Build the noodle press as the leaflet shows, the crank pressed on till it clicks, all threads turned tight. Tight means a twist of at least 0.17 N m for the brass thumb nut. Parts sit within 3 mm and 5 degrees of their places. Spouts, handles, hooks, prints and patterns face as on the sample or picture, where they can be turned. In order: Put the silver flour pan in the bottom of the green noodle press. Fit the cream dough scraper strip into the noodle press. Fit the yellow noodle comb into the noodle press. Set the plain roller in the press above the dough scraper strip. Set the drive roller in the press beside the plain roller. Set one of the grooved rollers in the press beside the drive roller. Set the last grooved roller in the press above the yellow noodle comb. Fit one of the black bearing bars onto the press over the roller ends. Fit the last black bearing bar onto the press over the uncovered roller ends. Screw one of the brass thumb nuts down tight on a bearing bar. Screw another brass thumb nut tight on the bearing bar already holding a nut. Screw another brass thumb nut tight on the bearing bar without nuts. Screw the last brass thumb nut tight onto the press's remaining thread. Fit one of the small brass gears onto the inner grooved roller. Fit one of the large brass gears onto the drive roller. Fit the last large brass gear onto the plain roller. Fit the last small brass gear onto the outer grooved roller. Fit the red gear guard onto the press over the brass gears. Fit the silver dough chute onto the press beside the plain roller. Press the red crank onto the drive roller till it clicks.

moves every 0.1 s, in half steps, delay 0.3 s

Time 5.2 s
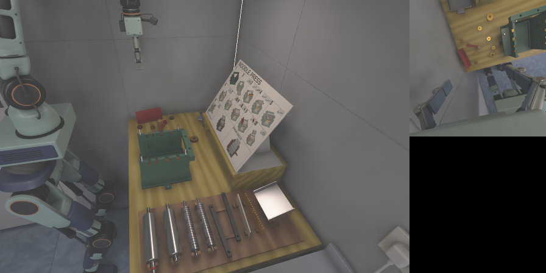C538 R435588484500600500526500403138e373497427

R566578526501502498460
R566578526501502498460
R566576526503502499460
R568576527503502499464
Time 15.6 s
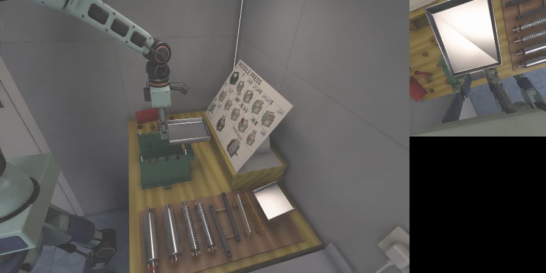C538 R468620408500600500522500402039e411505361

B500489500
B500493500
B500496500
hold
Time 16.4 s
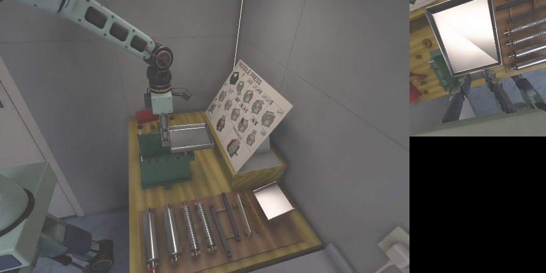C538 R471620401500600500522500402039e413505353

Re514500485
Re516500482
Re516500482
R497496501e513500482
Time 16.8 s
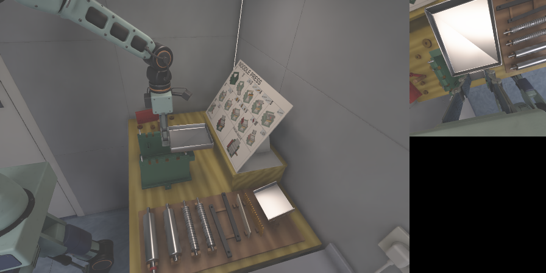C538 R471620401500600499522499402039e414505352

R491490499
R477482500
R447478499500498500500
R422480497
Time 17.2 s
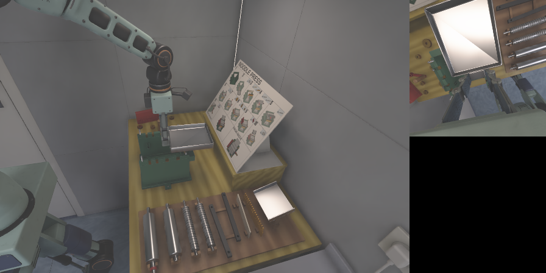C538 R470619401501600500522499402039e417505348

R404486496500498500500
R399492497500496500500
R402496497
R403498498499498502500
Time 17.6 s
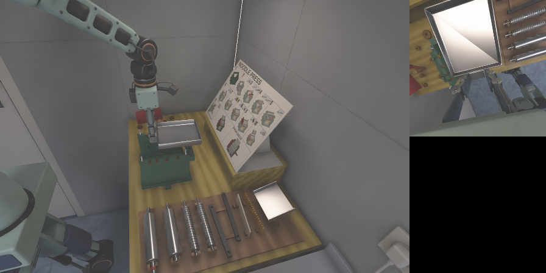C538 R455616400501600500523500403039e406500344

R403502498
R399512497499498502500
R402526497502496501500
R408542498
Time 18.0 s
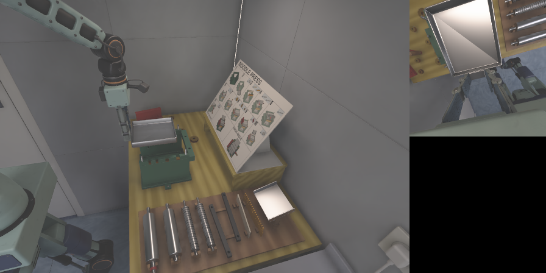C538 R434616400501600500525499403039e396496338

R422562497500498500500
R438582498499498502500
R459594499
R475596499
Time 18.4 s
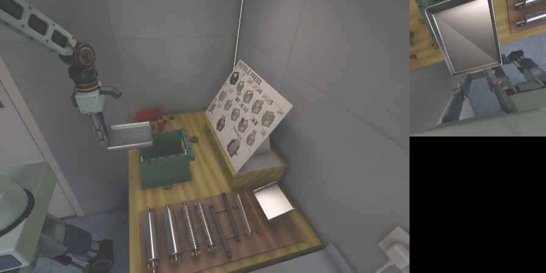C538 R414625399501600500527499404039e392496338

R488584500
R496570500
R500556500
R501546498
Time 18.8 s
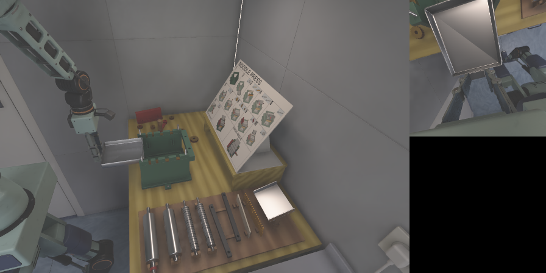C538 R408645399500600499528499404039e400501353

R504540500
R508538502
R519532507
R532522510
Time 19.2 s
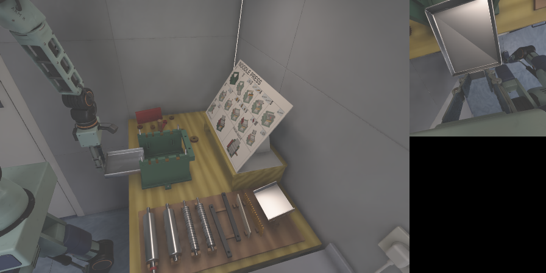C538 R408655399500600499528500404039e404505362

R540512510
R540504510
R534502509
R526500507
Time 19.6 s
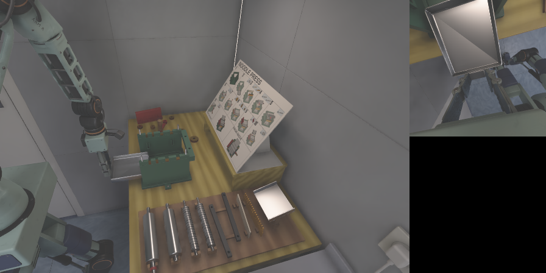C538 R414662401500600500528500404039e409511369

R516500505
hold
R500498500
R498498499501500498500
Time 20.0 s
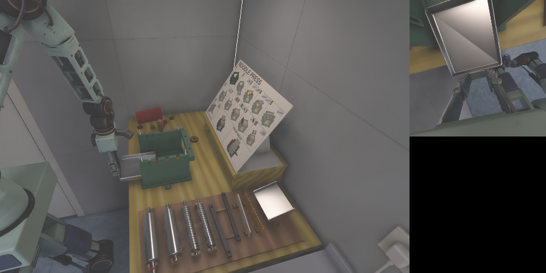C538 R420662403500600500528500404039e413512368

hold
hold
hold
R508500502
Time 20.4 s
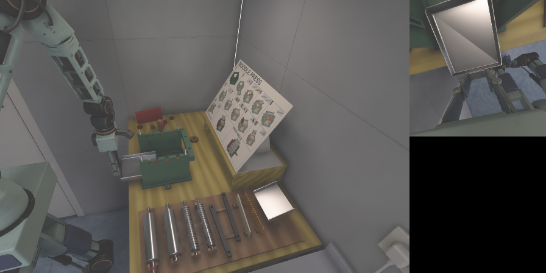C538 R420662403500600500528500404039e412512368

R515504507
R521508508
R525508508
R527508509
R530508509
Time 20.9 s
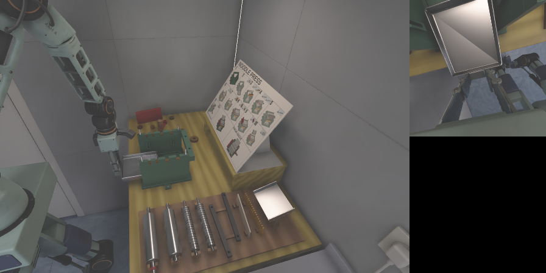C538 R422663403500600500528500404039e414513369

R534506509
R538504511
R544502512
R546500513
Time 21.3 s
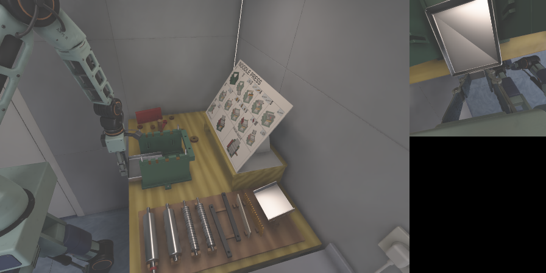C538 R427665405500600500528500404039e418515370

R542500511
R533500511
R525500508
R519500504
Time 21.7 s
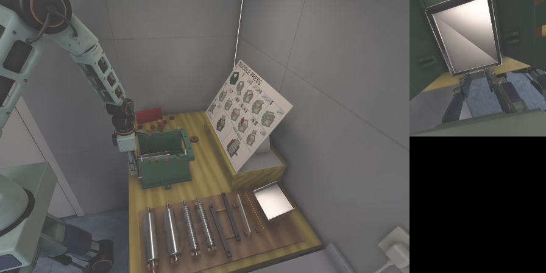C538 R437665408500600500528500404039e424519369

R514500504
R511500504
R508500502
hold
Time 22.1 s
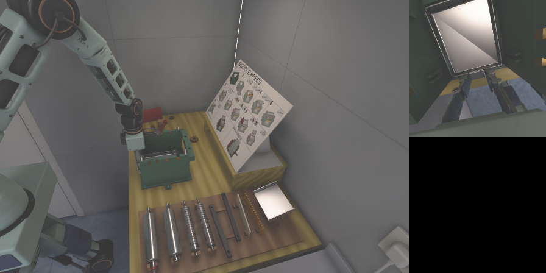C538 R442666409500600500528500404039e426520369

R500500500
hold
hold
R500500500500500500513
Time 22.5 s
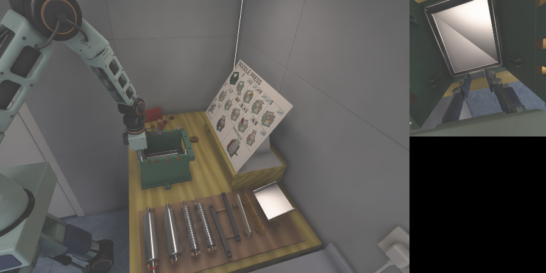C538 R444666410500600500528500404039e427520369

hold
hold
hold
hold
hold
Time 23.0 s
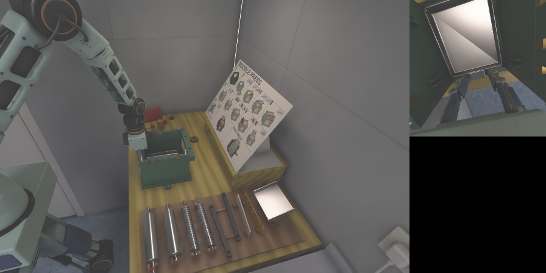C538 R444666410500600500528500404052e427520369

R500488500
R500474500
R501458498500502500500e492478474
R503450499500504500500e489474468
R507446497500510500500
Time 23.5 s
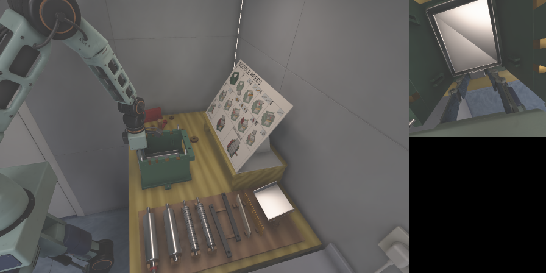C538 R444663410500600500528500404052e426519368

R511442493500518500461
R520426491499532502500
R526414488499542502500
R530404485500546500500
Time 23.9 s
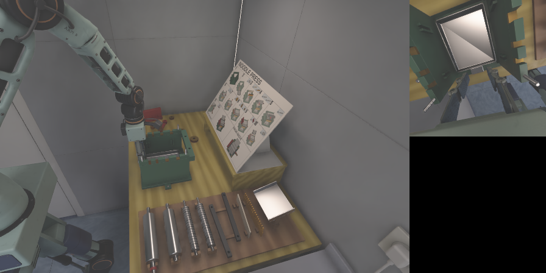C538 R445651409501600500520500402050e422512360

R531400484500548500500
R538402479497552501500
R548412475497554501500
R565432466500556500500
